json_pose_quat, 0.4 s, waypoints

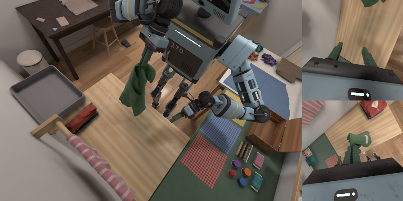R 474 -18 1295, 42 1 -91, -31 -94 -15, 3. L 434 213 992, 67 -32 -67, -71 -2 -71, 60. Base. Camera 792 220 1709, -43 -21 -87, -65 75 14
{"right": {"position": [0.474, -0.018, 1.295], "rotation": [0.042, -0.961, 0.170, -0.213], "gripper": 0.003}, "left": {"position": [0.434, 0.213, 0.992], "rotation": [0.161, -0.607, 0.682, -0.374], "gripper": 0.060}, "base": [0.000, 0.000, 0.000]}

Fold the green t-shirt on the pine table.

{"right": {"position": [0.473, -0.018, 1.296], "rotation": [0.041, -0.960, 0.173, -0.214], "gripper": 0.005}, "left": {"position": [0.435, 0.213, 0.992], "rotation": [0.166, -0.604, 0.681, -0.378]}}
